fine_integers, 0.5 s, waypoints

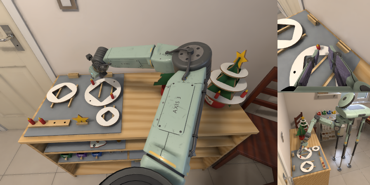R 857 214 107, 51 36 -78, 70 -71 12, 28. Base. Head -3 46. Camera 236 -4 595, 70 -3 -72, -5 -100 0
85686,21356,10671,-26052,-11272,-9704,2803,0,0,0,-499,7994

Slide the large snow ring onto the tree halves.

86839,12500,13049,-28318,-12156,-5291,6603,2,19,1,-504,7992
